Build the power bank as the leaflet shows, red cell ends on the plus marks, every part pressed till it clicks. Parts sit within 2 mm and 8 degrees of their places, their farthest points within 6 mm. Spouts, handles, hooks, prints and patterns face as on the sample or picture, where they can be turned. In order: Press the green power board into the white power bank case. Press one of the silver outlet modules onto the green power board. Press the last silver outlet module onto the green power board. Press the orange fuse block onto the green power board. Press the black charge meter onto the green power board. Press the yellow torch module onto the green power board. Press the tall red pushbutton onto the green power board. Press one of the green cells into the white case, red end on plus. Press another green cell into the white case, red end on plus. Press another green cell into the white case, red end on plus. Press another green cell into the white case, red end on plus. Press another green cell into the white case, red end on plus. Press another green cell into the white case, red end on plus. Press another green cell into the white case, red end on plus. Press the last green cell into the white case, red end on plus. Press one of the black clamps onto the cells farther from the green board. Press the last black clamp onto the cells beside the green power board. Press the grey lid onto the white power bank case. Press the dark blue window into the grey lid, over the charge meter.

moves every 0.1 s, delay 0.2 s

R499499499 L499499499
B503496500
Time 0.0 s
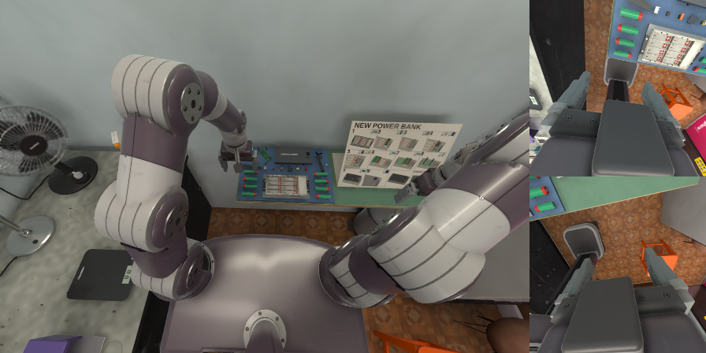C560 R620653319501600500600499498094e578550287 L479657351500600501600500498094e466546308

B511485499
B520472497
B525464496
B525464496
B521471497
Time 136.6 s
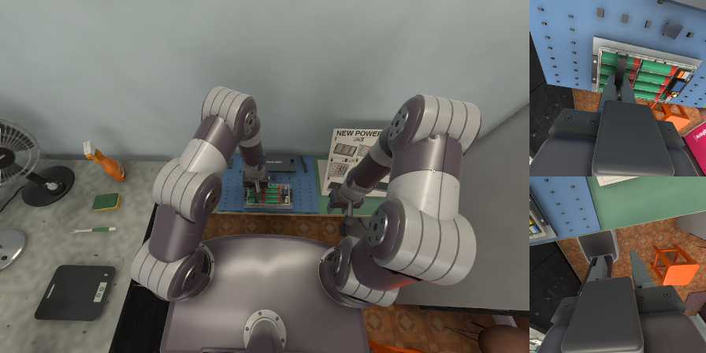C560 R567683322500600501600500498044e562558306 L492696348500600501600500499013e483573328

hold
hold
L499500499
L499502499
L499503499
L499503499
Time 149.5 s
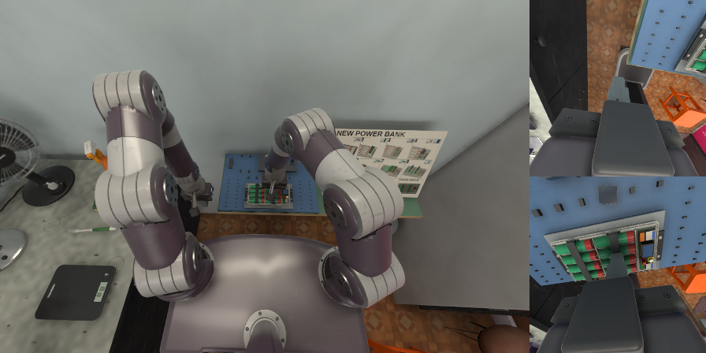C560 R509699349500600501600500498000e522579322 L443687331500600501600500499000e444561324

hold
hold
R501505499
R501500499
R501498499
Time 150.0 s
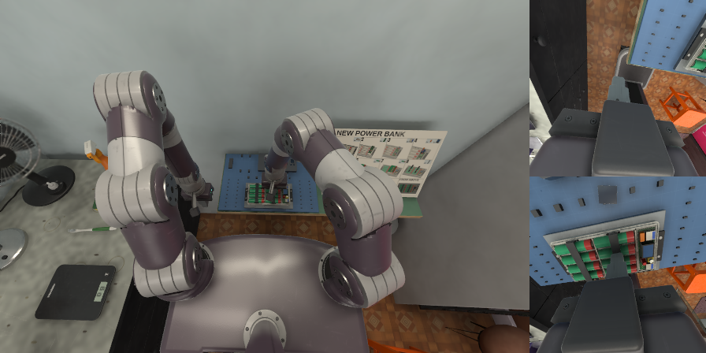C560 R509699349500600501600500498000e522579322 L443687331500600501600500499000e444561324

R501496499
R502494499
R502492499
R504494504501500500500
R508497512503500500517
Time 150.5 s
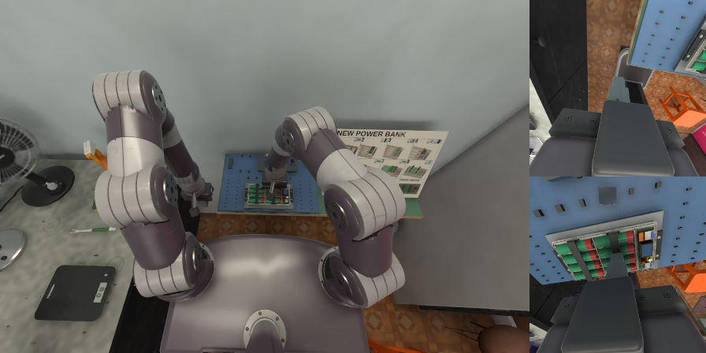C560 R510698348500600500600500498000e522578321 L443687330500600501600500499000e444560323

R516499524505500500500
R522499534507500500500
R526499541509500500500
R528499546510500500500
R529499547510500499500
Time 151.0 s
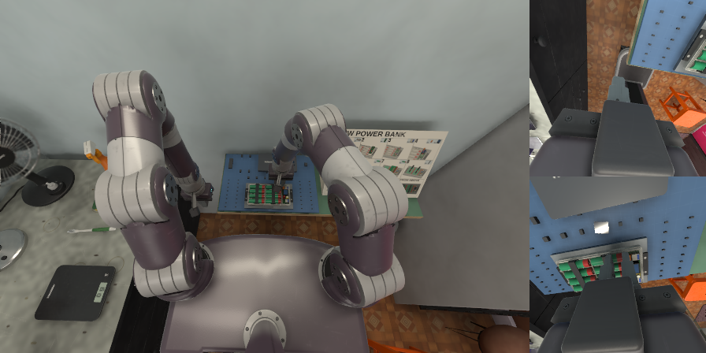C560 R517697360500600509600500498017e527578323 L443687330500600501600500499000e444560323

R530499547510500499500
R528499546510500499500
R525499542510500499500
R519501531508500500500
R513502519505500500500
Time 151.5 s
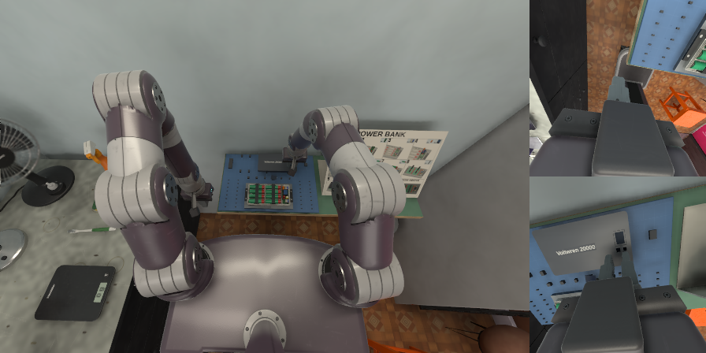C560 R532697386501597525600500498017e537584330 L443687330500600501600500499000e444560323

R507502510
R503501503
R501500500
hold
hold
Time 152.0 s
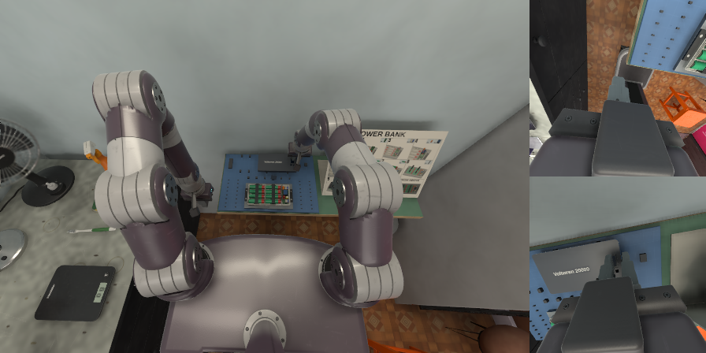C560 R537698393501595531600500498017e541588333 L443687330500600501600500499000e444560323

R500502499501500500500
R500504499
R500506498
R500508498
R500507499
R500505499
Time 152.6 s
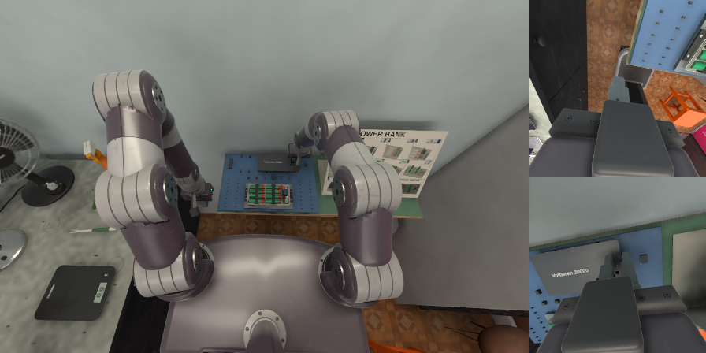C560 R537700393501595532600500498017e541590333 L443687330500600501600500499000e444560323

hold
R500500499500500500493
hold
hold
R500499499500500500497
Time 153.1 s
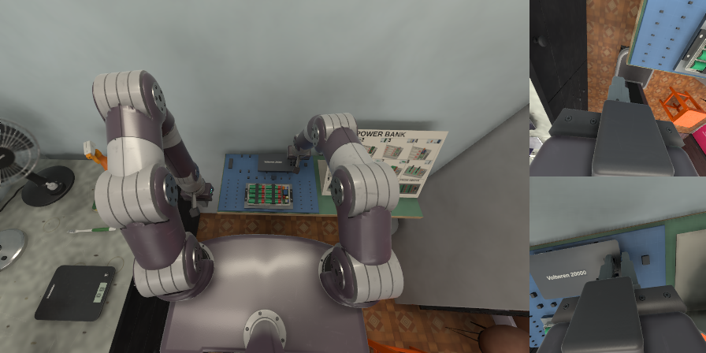C560 R536702393501595532600500498011e541592334 L443687330500600501600500499000e444560323

hold
hold
R501498499501500500495
R500495499
R500491497500500500500
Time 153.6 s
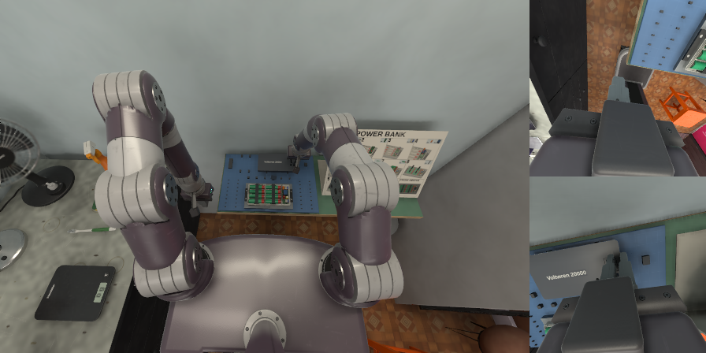C560 R536702393501595532600500498010e540592334 L443687330500600501600500499000e444560323

R498483490
R495475480
R492476466
R489482453
R487490446
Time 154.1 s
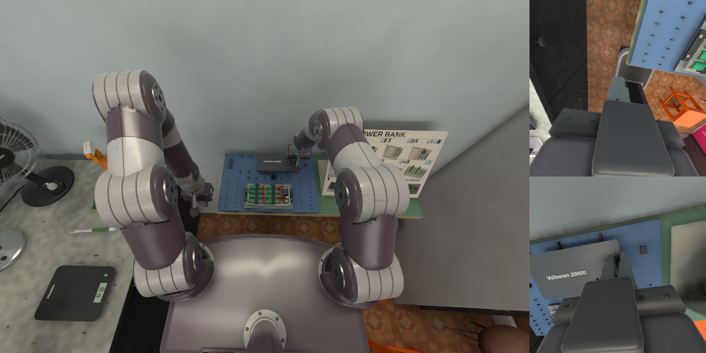C560 R535694388501595532600500498010e540585330 L443687330500600501600500499000e444560323

R486497443
R487500445
R488501449
R492502461e497498473
R495503475e498499487
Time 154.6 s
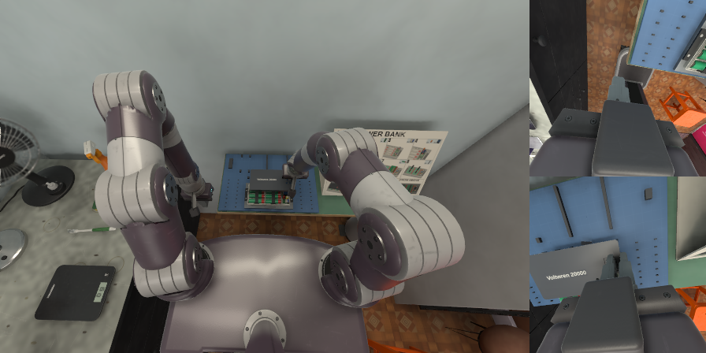C560 R528691361501594533600500498010e537577308 L443687330500600501600500499000e444560323

R497507488e498502498
R499510495
R500507498
R500504499
R500502499
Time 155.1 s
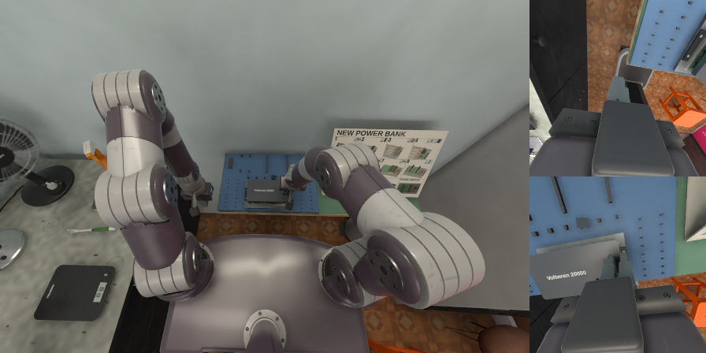C560 R526694351501595532600500498010e536578300 L443687330500600501600500499000e444560323

hold
R501499499
R501499499
hold
R500500499
R500501499
R501503499e499501504
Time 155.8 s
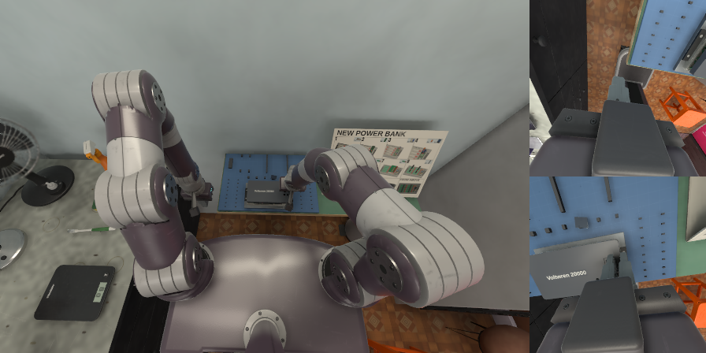C560 R526695351501595532600500498010e537580300 L443687330500600501600500499000e444560323

R501503499e499501505
R500503499e499502504
R500503499
R501502499
R501502499
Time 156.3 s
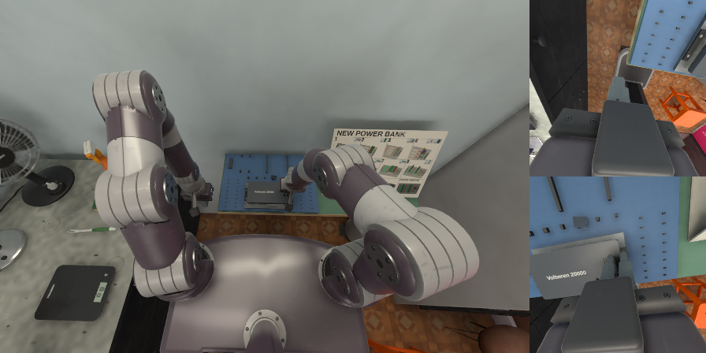C560 R526697351501595532600500498010e536581301 L443687330500600501600500499000e444560323

hold
R500500499500500500510
R500499499500500500506
hold
hold
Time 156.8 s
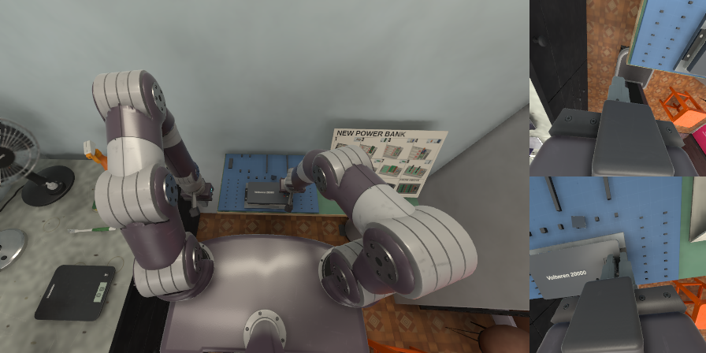C560 R526698352501595532600500498012e536582301 L443687330500600501600500499000e444560323

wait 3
R501498499
R501496499
R500493499
R498492498499500500484e497490507 Le500500499
R493494497497500500500e491488516 Le500500498
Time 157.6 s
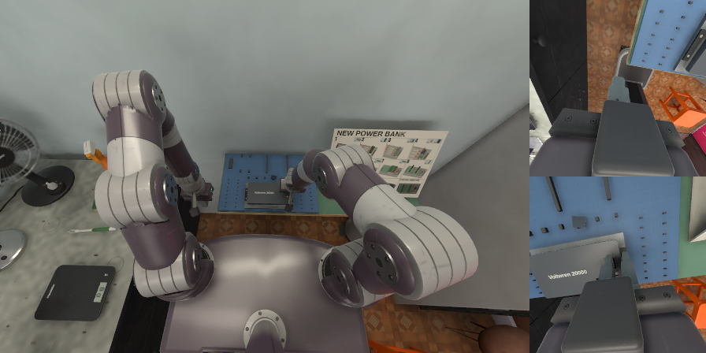C560 R526697351501595532600500498016e536581301 L443687330500600501600500499000e444560323

R486497497494500500500
R481499497492500501500
R478500497491500501500
R477499497490500500500
R477498497490500500500
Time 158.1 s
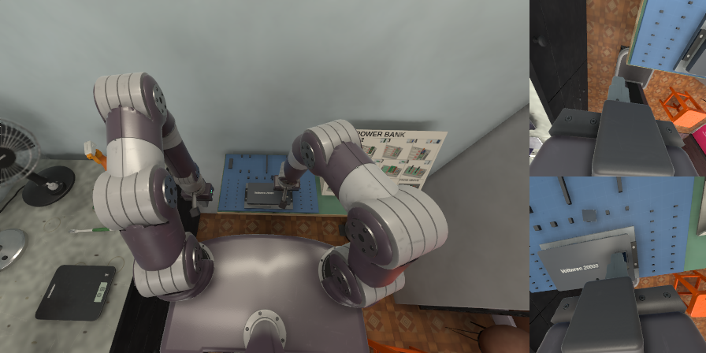C560 R518696350500598520600500498000e528575314 L443688330500600501600500499000e444561323

R478499497491500501500
R478501496491500501500e484503512
R481502496492500501500e490508503
R487504497495500502500e494508502
R494505499e497507503
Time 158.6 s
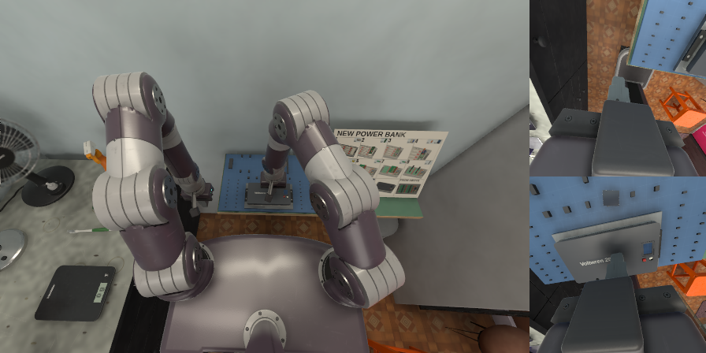C560 R507696348501600504600499498000e518572325 L443687330500600501600500499000e444560322

R498503500e499505502
R500502500e500504502
R501502499500500500500e500504502
R501503499e499505502
R501505499e500506503
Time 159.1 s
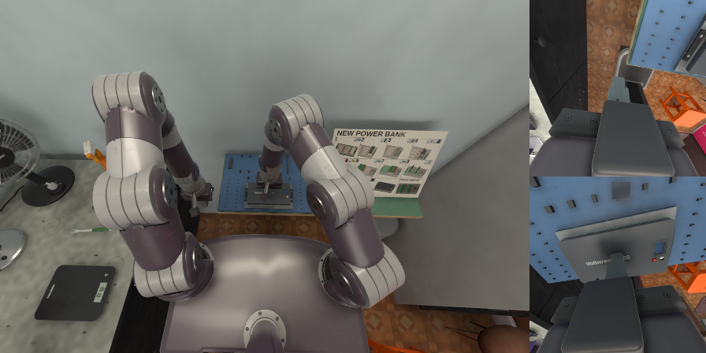C560 R505698348500600501600500498000e516575326 L443687330500600501600500499000e444561322

R501507499e499508503
R501510499e499509504
R501511499e499509504
Re498510503
hold
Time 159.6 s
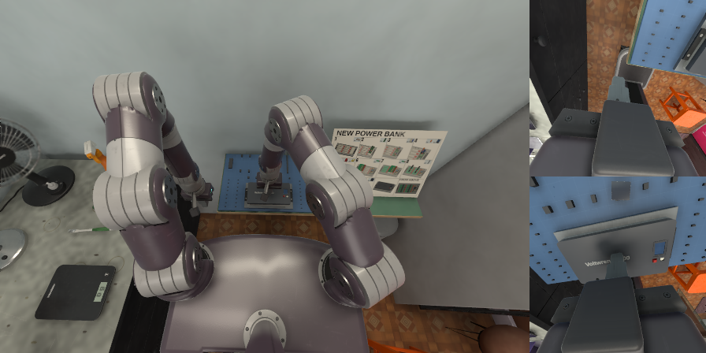C560 R504699349500600501600500498000e515576328 L443687331500600501600500499000e444561323

hold
hold
R501505499
R501500499
R501498500
R502496502501501500500
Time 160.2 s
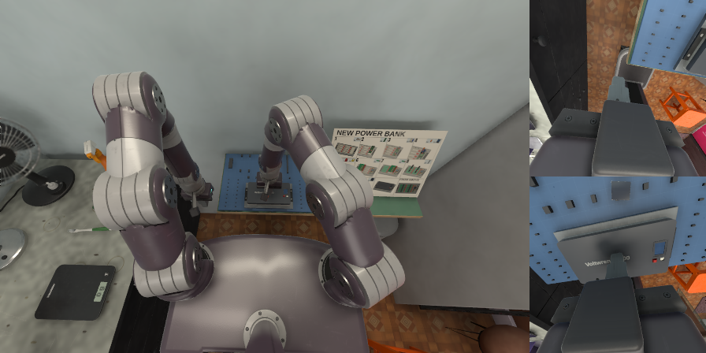C560 R504699349500600501600500498000e515576327 L443687330500600501600500499000e444561323

R504493511502503500500
R507491522504506500534
R510494535507509500500
R512498543508511499500
R511500539507510499500
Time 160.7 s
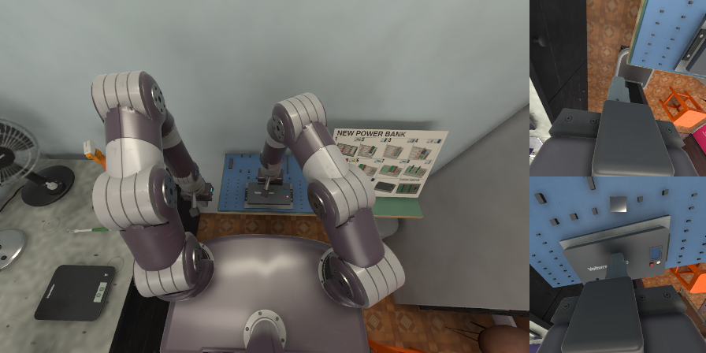C560 R506696353500600503600500494006e518575327 L443687330500600501600500499000e444560322

R509501529506507499500
R505506516504504499500
R502512505
R501512500
R501509499
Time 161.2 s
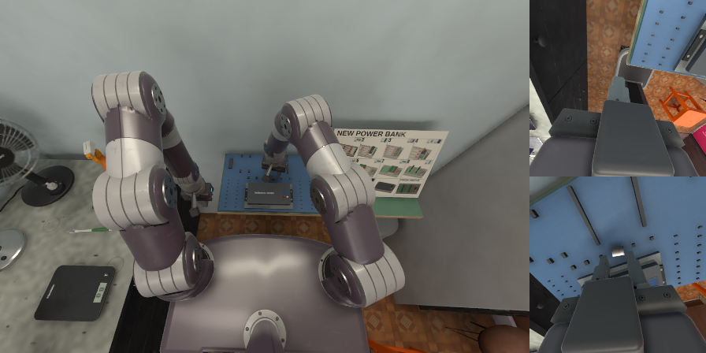C560 R511698371503599514598500479034e521581332 L443687330500600501600500499000e444560322

hold
R500501499
hold
hold
R501501499
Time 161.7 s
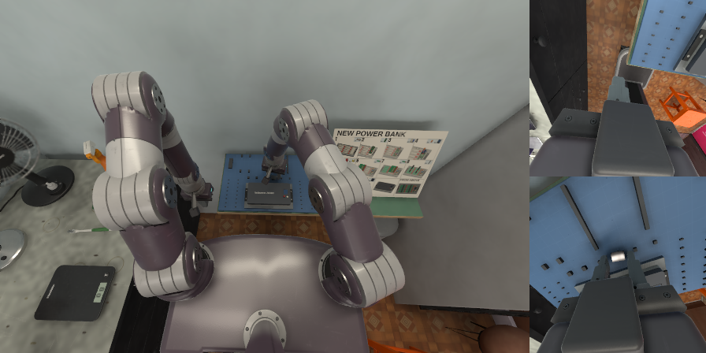C560 R511701371503599514598500479034e521583332 L443687330500600501600500499000e444560322

R501504499
R501506499
R500507499
R500506499
R501505499
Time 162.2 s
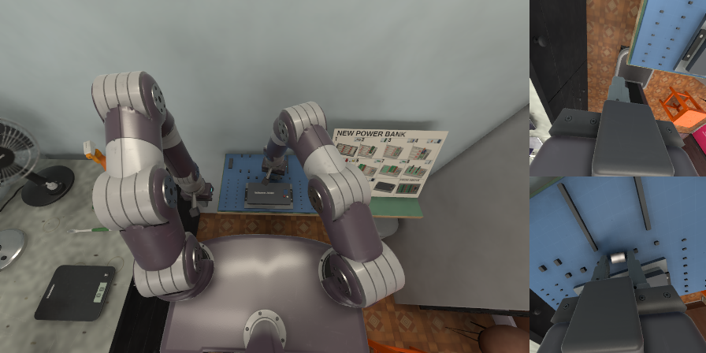C560 R511704371503599514598500478034e521585333 L443687330500600501600500499000e444560322

hold
R501500499500500500489
hold
hold
hold
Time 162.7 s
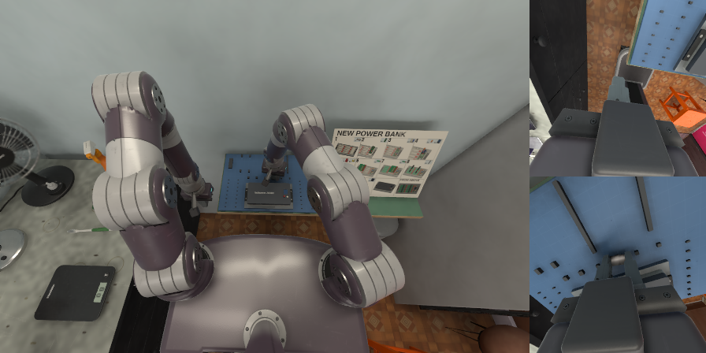C560 R511706371503599514598500479025e521587333 L443687330500600501600500499000e444560322

R500499499501500500490
R500496499
R501491498500499500500
R503481495500492500500
R505474491500483500500
R507476486500470500500
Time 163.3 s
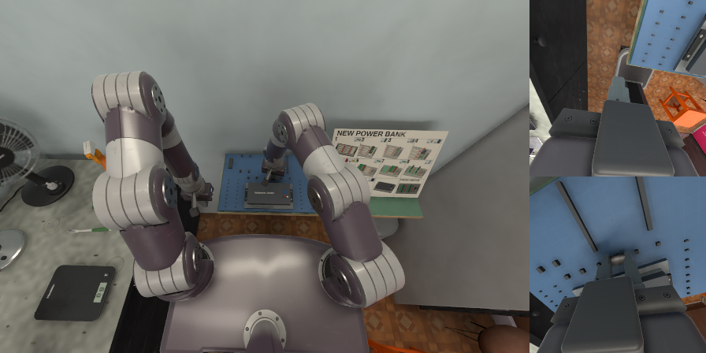C560 R511704371503599515598500479025e521585333 L443687330500600501600500499000e444560322

R510482481499460500500
R511490481499458500500
R510497482499460500500
R510499483500460500500e514499491
R511499480500456500500
